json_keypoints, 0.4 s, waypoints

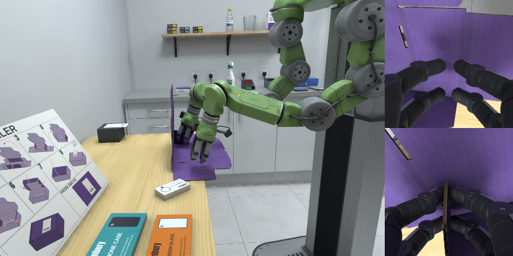R 519 -310 25, 32 -20 -93, 52 85 0, 0, tips 18 -8 146, 18 5 145, -18 6 145, -18 -7 145. L 515 -14 51, 26 -23 -94, 21 96 -17, 8, tips 18 12 145, 18 -12 145, -18 -11 145, -18 11 145. Base. Camera 706 860 404, -19 -95 -26, -98 21 -4
{"right": {"points": [480.5, -286.5, 136.0, 513.6, -318.8, 24.8, 524.0, -301.7, 24.7], "thumb": [18.0, -8.3, 146.2], "index": [18.4, 5.2, 145.4], "middle": [-18.4, 6.3, 144.8], "ring": [-18.4, -7.0, 144.8]}, "left": {"points": [483.2, 13.1, 163.7, 517.6, -0.6, 48.7, 511.8, -27.5, 53.6], "thumb": [18.1, 12.4, 145.0], "index": [18.4, -11.6, 144.9], "middle": [-18.4, -11.2, 144.6], "ring": [-18.4, 11.4, 144.6]}, "base": [0.0, 0.0, 0.000]}

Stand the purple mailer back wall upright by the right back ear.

{"right": {"points": [480.2, -287.4, 121.4, 509.8, -318.4, 8.9, 520.2, -301.3, 8.7], "thumb": [18.2, 2.1, 141.2], "index": [18.4, -8.7, 138.3], "middle": [-18.4, -9.3, 138.4], "ring": [-18.4, 8.0, 138.8]}, "left": {"points": [545.0, 92.4, 155.1, 569.3, 46.4, 46.3, 563.3, 26.3, 55.9], "thumb": [18.1, 10.1, 145.1], "index": [18.4, -7.3, 144.6], "middle": [-18.4, -7.3, 144.9], "ring": [-18.4, 7.9, 144.8]}, "base": [0.0, 0.2, 0.000]}
